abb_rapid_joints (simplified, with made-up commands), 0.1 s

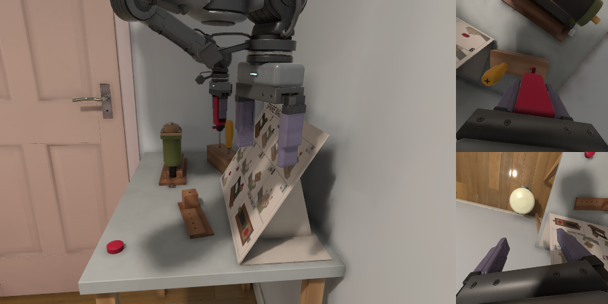R joints -31 2 -3 119 6 -89 -3, 253 -241 286, 0 0 -100, 0 100 0, 94. L joints 25 9 14 46 -5 -72 -16, 531 402 206, 0 0 -100, 7 100 0, 46. Torso joints 779. Base. Camera -11 -576 414, 49 82 -31, 86 -51 2
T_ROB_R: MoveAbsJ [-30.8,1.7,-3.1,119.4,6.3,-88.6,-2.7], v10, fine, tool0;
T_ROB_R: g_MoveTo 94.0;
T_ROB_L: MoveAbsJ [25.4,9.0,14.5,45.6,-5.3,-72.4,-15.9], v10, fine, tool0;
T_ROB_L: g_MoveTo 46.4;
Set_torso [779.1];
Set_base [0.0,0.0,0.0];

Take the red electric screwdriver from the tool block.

T_ROB_R: MoveAbsJ [-30.8,1.7,-3.2,119.6,6.2,-88.8,-2.6], v10, fine, tool0;
T_ROB_L: MoveAbsJ [25.3,9.0,14.5,46.3,-5.4,-72.8,-15.8], v30, fine, tool0;
T_ROB_L: g_MoveTo 37.5;
Set_base [-0.1,0.0,0.0];
